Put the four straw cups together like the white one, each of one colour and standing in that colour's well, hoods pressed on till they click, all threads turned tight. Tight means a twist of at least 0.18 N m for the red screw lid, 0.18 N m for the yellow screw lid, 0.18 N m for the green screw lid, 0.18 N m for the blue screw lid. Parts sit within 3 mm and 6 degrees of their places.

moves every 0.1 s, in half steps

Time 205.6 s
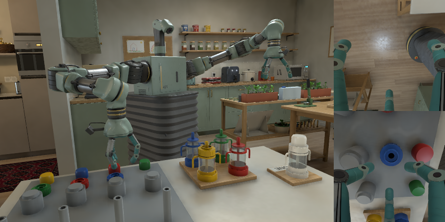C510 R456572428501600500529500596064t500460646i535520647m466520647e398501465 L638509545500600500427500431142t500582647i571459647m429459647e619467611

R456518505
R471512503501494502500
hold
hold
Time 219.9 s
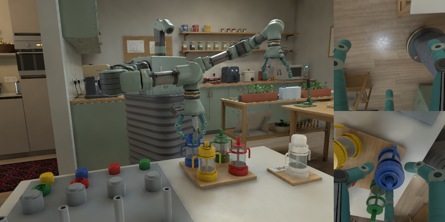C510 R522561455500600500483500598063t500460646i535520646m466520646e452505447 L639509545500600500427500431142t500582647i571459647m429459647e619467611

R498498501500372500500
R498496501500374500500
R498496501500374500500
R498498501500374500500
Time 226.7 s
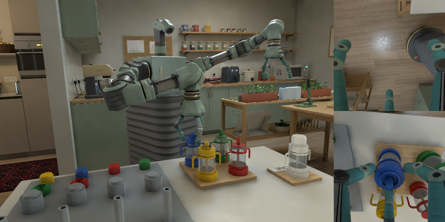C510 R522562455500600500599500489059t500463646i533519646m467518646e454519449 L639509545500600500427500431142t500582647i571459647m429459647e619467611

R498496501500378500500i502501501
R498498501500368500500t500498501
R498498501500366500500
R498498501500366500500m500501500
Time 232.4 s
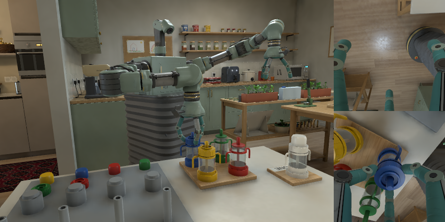C510 R522563455501600499488501599048t500468645i528516645m473516645e452506447 L639509545500600500427500431142t500582647i571459647m429459647e619467611

R496508505501632502500
R498508504501632502500
R496508505500626500500i459474471m540477472
R496512505500600500500
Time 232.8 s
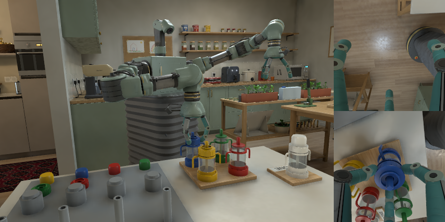C510 R522563455500600499562500578048t500468645i528516645m473516645e453512447 L639509545500600500427500431142t500582647i571459647m429459647e619467611

R496518505500568500500
R494522506503544501500
R494526506503534501500
R494526506501532502500i459477471
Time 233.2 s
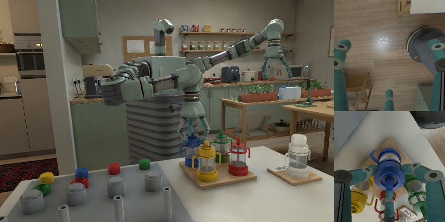C510 R522564455501600499585500552048t500468645i528516645m473516645e453515448 L639509545500600500427500431142t500582647i571459647m429459647e619467611

R494526506501532502500
R494526506501534502500
R494526506503532501500
R499498498500494500500
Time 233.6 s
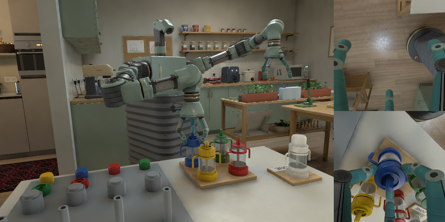C510 R522564455501600499594499535048t500468645i529515644m474517645e453516448 L639509545500600500427500431142t500582647i571459647m429459647e619467610

R498498501
hold
hold
hold
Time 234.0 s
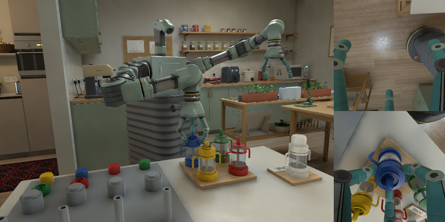C510 R523563454501600499591500542048t500468645i528516645m473516645e453515448 L639509545500600500427500431142t500582647i571459647m429459647e619467611

R497498502
R498498501
Ri459475472m541477472
hold
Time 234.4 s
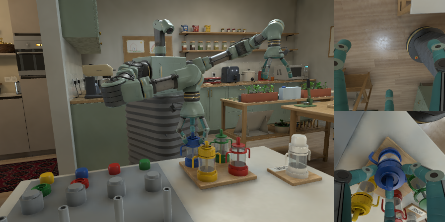C510 R523563454501600499591500542048t500468645i529516645m473516645e453515448 L639509545500600500427500431142t500582647i571459647m429459647e619467611

Rt500528487i465479480m534481479
Rt500511497i485491495m514492495
R498500501t500499500i499500500m499500500
R498502501t500498500i501501500m498500500
Rt500498500i502501500m498501500
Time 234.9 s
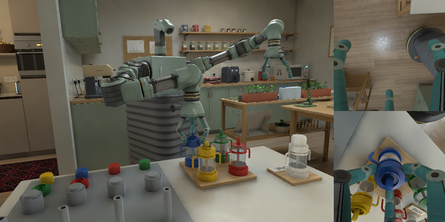C510 R523563454501600499591500542053t500466645i531517645m471517646e453515448 L639509545500600500427500431142t500582647i571459647m429459647e619467611

Rt500498500i502501500m498501500
Rt500498500i501501500
hold
Rt500498500i501501500m497501500
Rt500498501i502501501m497501501
Rt500498501i502501501m497501501
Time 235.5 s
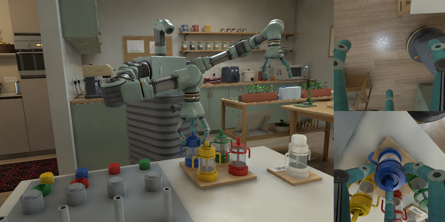C510 R523564454501600499591500542060t500462646i533519646m467519646e453515448 L639509545500600500427500431142t500582647i571459647m429459647e619467611

R498496501t500498501
R498494501i501501500m499501500
R498480501
R497462502
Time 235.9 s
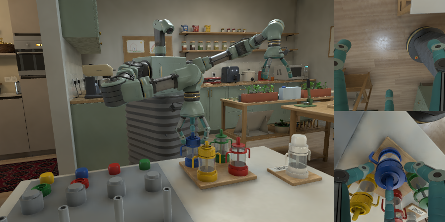C510 R523562454501600499591500542063t500461647i535520646m466520646e453515448 L639509545500600500427500431142t500582647i571459647m429459647e619467611

R493446500
R484442496
R458454488500492500500
R429470477500484500500
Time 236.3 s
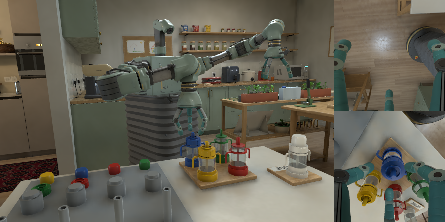C510 R519554453501600499590500544063t500461647i535520646m466520646e451509447 L639509545500600500427500431142t500582647i571459647m429459647e619467611

R399488466500474500500
R380502461500470500500
R371512457501466502500
R369518458501466502500
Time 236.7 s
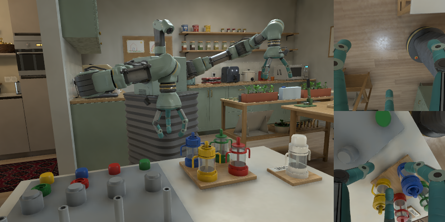C510 R498554446501600499580500560063t500461647i535520646m466520646e430506450 L638509545500600500427500431142t500582647i571459647m429459647e619467611

R371520457501466502500
R372524459500466500500
R374526458500466500500
R374528458500466500500
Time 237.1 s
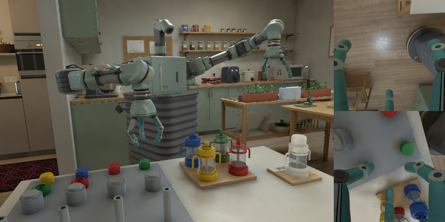C510 R475559438501600500566499575063t500461647i535520646m466520646e409503458 L639509545500600500427500431142t500582647i571459647m429459647e619467611

R374528458501466502500
R374530458498466501500
R375532460498466501500
R375534460498466501500
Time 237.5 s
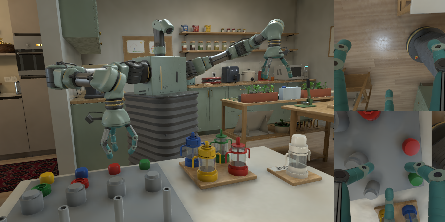C510 R456564432501600500551500586063t500461647i535520646m466520646e395499468 L638509545500600500427500431142t500582647i571459647m429459647e619467611

R377534461501466502500
R380534461501466502500
R392534466500470500500
R406530469498474501500
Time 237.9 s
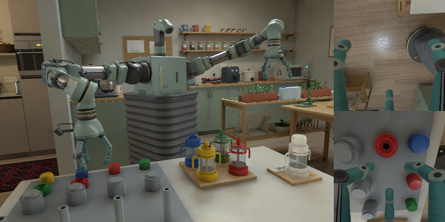C510 R432571424501600501531499595063t500461647i535520646m466520646e388495475 L638509544500600500427500431142t500582647i571459647m429459647e619467610

R428524480498482501500
R450516485
R471508494
R487502498
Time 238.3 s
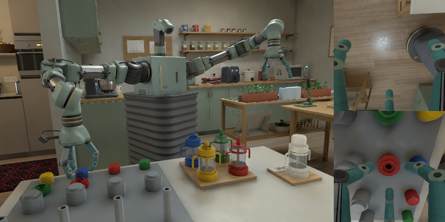C510 R423575421500600500525500597063t500461647i535520646m466520646e386494477 L638509544500600500427500431142t500582647i571459647m429459647e619467610

hold
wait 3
R502496503
R504496502
hold
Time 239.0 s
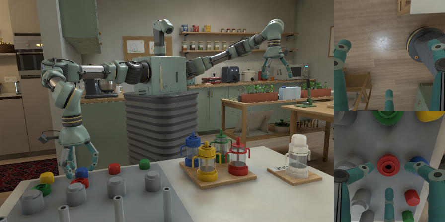C510 R424575421500600500525500597063t500461647i535520646m466520646e386494477 L638509544500600500427500431142t500582647i571459647m429459647e619467610

R502496503
hold
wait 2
R501516502
R500534500
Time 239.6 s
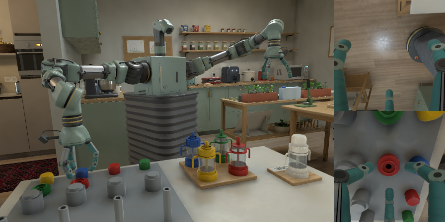C510 R424575421500600500525500597063t500461647i535520646m466520646e386494477 L638509544500600500427500431142t500582647i571459647m429459647e619467610

R500548500
R498548501
R499540503
R500528504
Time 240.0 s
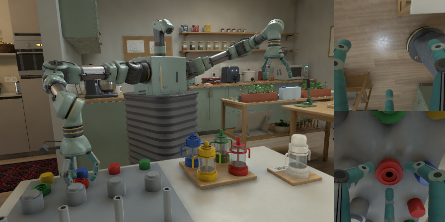C510 R424584421500600500525500597063t500461647i535520646m466520646e388496474 L638509544500600500427500431142t500582647i571459647m429459647e619467610

R501514502
hold
hold
R499496503
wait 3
Rt500508500i493496500m507496500
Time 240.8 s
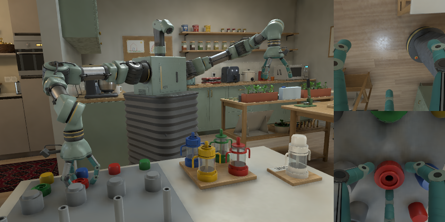C510 R424586421500600500525500597063t500461647i535520646m466520646e389497474 L638509544500600500427500431142t500582647i571459647m429459647e619467610

Rt500512500i490494500m510494500
Rt500502500i499499500m501499500
Rt500503498i495497498m505497498
Rt500508497i489494496m511494496
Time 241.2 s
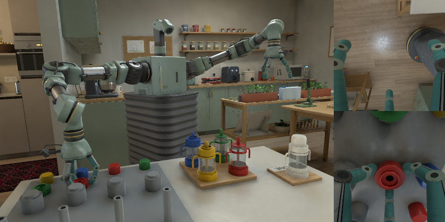C510 R424586421500600500525500597052t500467646i530517646m470517646e389497474 L638509544500600500427500431142t500582647i571459647m429459647e619467610

Rt500511496i486492495m514492495
Rt500510497i487493496
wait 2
R506478503
R514460504500498500500
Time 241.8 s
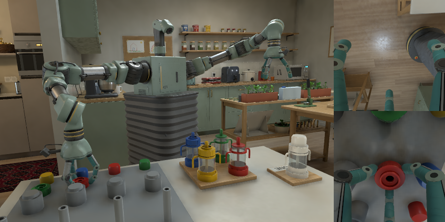C510 R424585421500600500525500597050t500468646i529517646m471517646e388497474 L638509544500600500427500431142t500582647i571459647m429459647e619467610

R536444507498488501500
R559440510500474500500
R580440511500462500500
R589444510500456500500
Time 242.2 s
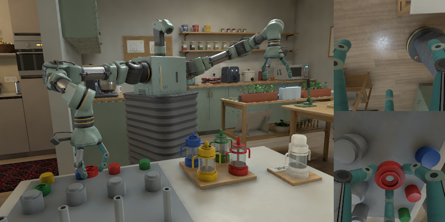C510 R435575422500600500509500600050t500468646i529517646m471517646e389496473 L638509545500600500427500431142t500582647i571459647m429459647e619467610

R595450512500454500500
R598452512500454500500
R599454514500452500500
R600456513500452500500
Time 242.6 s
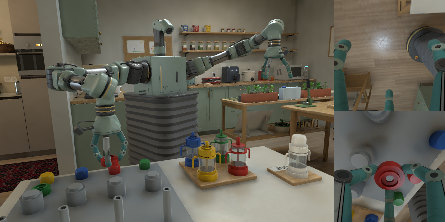C510 R452567423500600500480500598050t500468646i529517646m471517646e395500468 L638509544500600500427500431142t500582647i571459647m429459647e619467610

R599458511500452500500e562516455
R599460511500452500500e568512453
R600460513500452500500e570504454
R600464513500452500500e578506455
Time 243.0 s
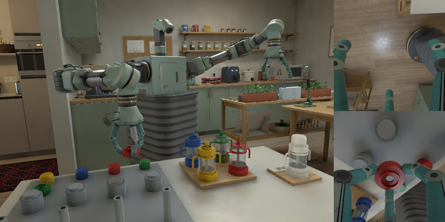C510 R470561425500600500453500588050t500468646i529517646m471517646e406502460 L639509545500600500427500431142t500582647i571459647m429459647e619466611

R602464512500454500500
R602464512500454500500
R602466512500454500500
R603468514500452500500
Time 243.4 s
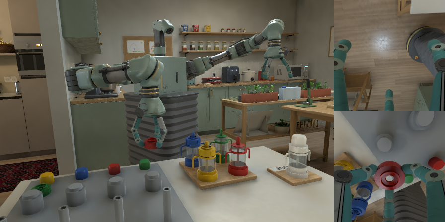C510 R488555427499600500430500571050t500468646i529517646m471517646e421502453 L639509544500600500427500431142t500582647i571459647m429459647e619467611

R602470512499452498500
R603472514499452498500
R602474512499454498500
R603474514500454500500
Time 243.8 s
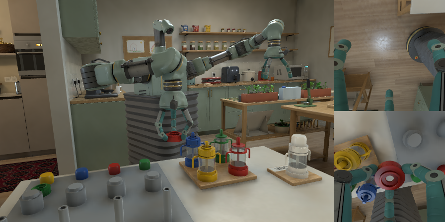C510 R507550429500600500412500547050t500468646i529517646m471517646e437500448 L639509545500600500427500431142t500582647i571459647m429459647e619467611

R605476513500454500500
R605478513500452500500
R605482513499452498500
R605484513499452498500
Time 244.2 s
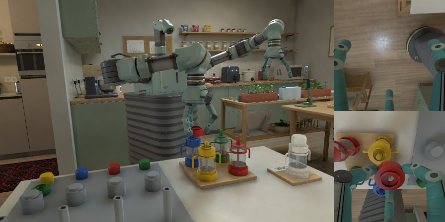C510 R525547431500600500402500520050t500468646i529517646m471517646e455496446 L639509545500600500427500431142t500582647i571459647m429459647e619467611

R605488513500454500500
R605492513500454500500
R605498513500454500500
R600504513499454498500
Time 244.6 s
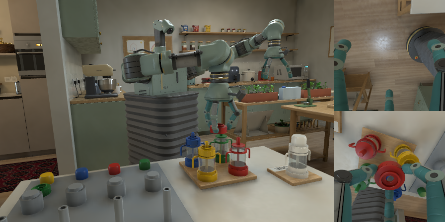C510 R544546433499600500400499491050t500468646i529517646m471517646e474493448 L639509545500600500427500431142t500582647i571459647m429459647e619467611

R589510510499460498500
R575514509499466498500
R558518508499480498500
R541520506499490498500
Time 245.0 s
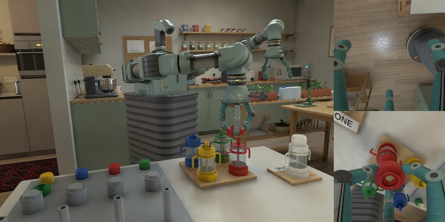C510 R558549434500600500404500473050t500468646i529517646m471517646e489493453 L639509545500600500427500431142t500582647i571459647m429459647e619467611

R523514503
hold
hold
hold
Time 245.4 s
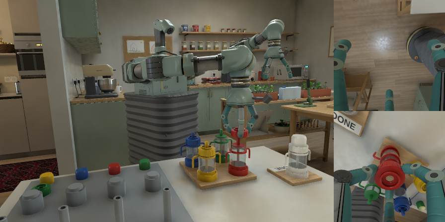C510 R560551434500600500404500472050t500468646i529517646m471517646e492494455 L639509545500600500427500431142t500582647i571459647m429459647e619467611

hold
hold
R494498501
R493498500
R493498500
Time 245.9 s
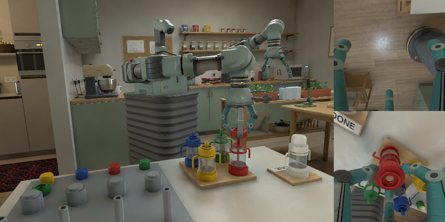C510 R560551434500600500404500472050t500468646i529517646m471517646e492494454 L639509545500600500427500431142t500582647i571459647m429459647e619467611

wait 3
R497498502t500513496i481491493m519490493
R497500502t500519493i474486488m526485488
R497504502t500520493
R497504502i474486488
